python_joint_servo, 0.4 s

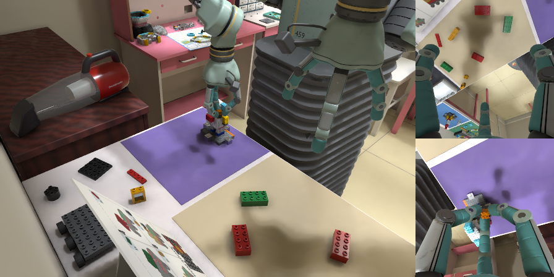R joints 106 14 -108 109 -104 84 -68, 424 -8 135, 0 1 -100, 69 -72 -1, 11, tips 0 -14 146, 13 7 146, -10 6 146. L joints 122 53 -100 96 -116 129 -93, 471 324 321, 0 0 -100, 0 -100 0, 142, tips 0 82 147, 71 -41 147, -71 -41 147. Torso joints 300. Base. Camera 860 542 577, -47 -64 -61, -82 57 2
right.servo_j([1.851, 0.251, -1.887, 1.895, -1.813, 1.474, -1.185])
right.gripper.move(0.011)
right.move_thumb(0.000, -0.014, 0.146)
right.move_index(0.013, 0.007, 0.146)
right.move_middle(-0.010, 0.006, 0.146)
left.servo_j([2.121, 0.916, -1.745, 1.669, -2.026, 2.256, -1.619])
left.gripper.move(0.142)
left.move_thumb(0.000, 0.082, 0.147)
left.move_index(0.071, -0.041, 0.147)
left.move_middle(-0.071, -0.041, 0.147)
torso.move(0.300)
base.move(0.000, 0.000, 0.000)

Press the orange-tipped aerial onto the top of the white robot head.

right.servo_j([1.919, 0.404, -1.891, 2.116, -1.797, 1.468, -1.381])
right.gripper.move(0.000)
right.move_thumb(0.000, -0.007, 0.142)
right.move_index(0.005, 0.001, 0.142)
right.move_middle(-0.003, 0.002, 0.142)
left.servo_j([2.120, 0.917, -1.746, 1.666, -2.026, 2.255, -1.621])
